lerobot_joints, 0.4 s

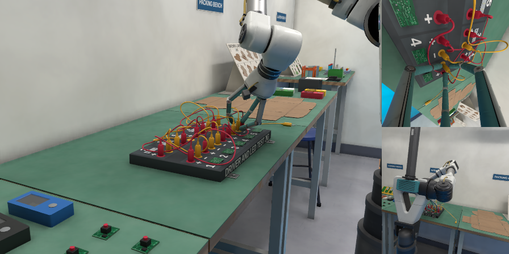R joints 126 1 -119 121 -95 86 -26, 429 -42 853, 46 -40 -79, 61 -50 61, 21, tips 0 -16 200, 15 9 199, -15 9 199. Torso joints 253. Base. Camera 107 947 1102, 42 -87 -25, -90 -44 1
{"j1.pos": 125.8, "j2.pos": 0.7, "j3.pos": -119.1, "j4.pos": 120.6, "j5.pos": -94.7, "j6.pos": 86.2, "j7.pos": -25.6, "grip.pos": 12, "thumb_x.pos": 0.0, "thumb_y.pos": -16.2, "thumb_z.pos": 199.6, "index_x.pos": 15.2, "index_y.pos": 9.1, "index_z.pos": 199.5, "middle_x.pos": -15.0, "middle_y.pos": 8.7, "middle_z.pos": 199.5, "t1.pos": 253.3, "forward.pos": 0.0, "left.pos": 0.0, "turn_left.pos": 0.0}

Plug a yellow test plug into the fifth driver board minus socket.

{"j1.pos": 123.6, "j2.pos": 19.6, "j3.pos": -116.2, "j4.pos": 118.9, "j5.pos": -88.1, "j6.pos": 76.6, "j7.pos": -45.7, "grip.pos": 12, "thumb_x.pos": 0.0, "thumb_y.pos": -15.6, "thumb_z.pos": 199.5, "index_x.pos": 14.3, "index_y.pos": 8.8, "index_z.pos": 199.2, "middle_x.pos": -15.0, "middle_y.pos": 8.5, "middle_z.pos": 199.7, "t1.pos": 253.2, "forward.pos": -0.1, "left.pos": 0.0, "turn_left.pos": 0.0}
